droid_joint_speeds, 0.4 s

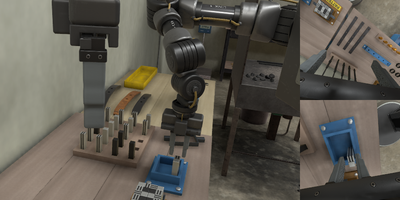R joints 94 27 -117 130 -68 -14 121, 380 -200 100, 1 0 -100, -93 38 -1, 26. L joints 128 4 -130 66 -75 48 145, 613 156 406, 0 0 -100, 0 100 0, 110. Torso joints 802. Base. Camera 608 494 537, -17 -91 -36, -98 16 8

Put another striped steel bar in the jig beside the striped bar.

[0.12, 0.35, -0.02, -0.14, 0.03, 0.15, -1.32, 0.76, 0.01, -0.01, -0.01, -0.01, 0.00, 0.01, -0.01, 0.00, -0.004, 0.000, 0.000, 0.000]
